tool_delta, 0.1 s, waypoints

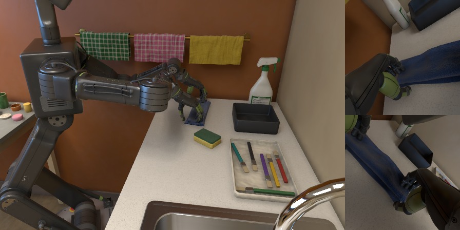R 82 546 1032, 8 100 1, 100 -8 5, 44, tips 15 18 125, 21 76 125, 4 76 126, -13 76 122, -28 79 109. L 128 547 1220, 8 100 5, -99 8 -14, 44, tips 15 -18 124, 21 -76 126, 4 -76 126, -13 -77 122, -27 -78 110. Base. Camera 1483, 0 46 89, 100 0 0

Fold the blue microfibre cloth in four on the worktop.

R500499507500500501501t500500500i500501500m500500500r500500500l500500500 L501501507499500499501t500500500i500500500m500500500r500500500l500500500 B501500500
